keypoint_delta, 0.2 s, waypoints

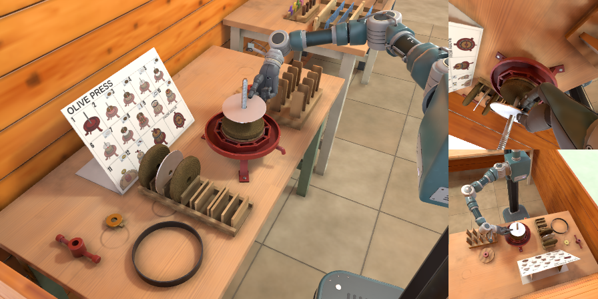R 91 655 985, -48 1 -88, 6 100 -2, 0, tips 15 39 124, 24 51 125, 6 53 125, -10 43 56, -22 42 51. Base. Camera 838, 1 67 75, 100 -1 0

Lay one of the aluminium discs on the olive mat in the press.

R501516500499525499501525503t500499500i500502500m500501500r500500500l500500500 B500500500
